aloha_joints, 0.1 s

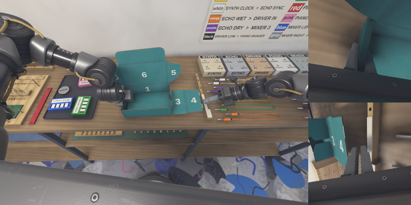R joints 83 48 -113 92 -23 26 -53, 545 -200 48, 6 76 -65, 27 -64 -72, 7. L joints 92 29 -120 119 -58 -40 4, 521 198 33, 48 -4 -87, 13 -98 12, 9. Torso joints 735. Base. Head 7 55. Camera 121 9 601, 57 7 -82, 12 -99 0
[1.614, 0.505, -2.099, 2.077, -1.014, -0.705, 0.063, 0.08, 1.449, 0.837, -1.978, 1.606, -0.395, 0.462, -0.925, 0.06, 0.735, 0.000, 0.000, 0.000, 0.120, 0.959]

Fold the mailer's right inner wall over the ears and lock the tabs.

[1.609, 0.549, -2.085, 2.092, -0.967, -0.709, 0.015, 0.00, 1.420, 0.837, -1.955, 1.648, -0.373, 0.380, -0.840, 0.08, 0.736, 0.000, 0.000, 0.000, 0.119, 0.959]
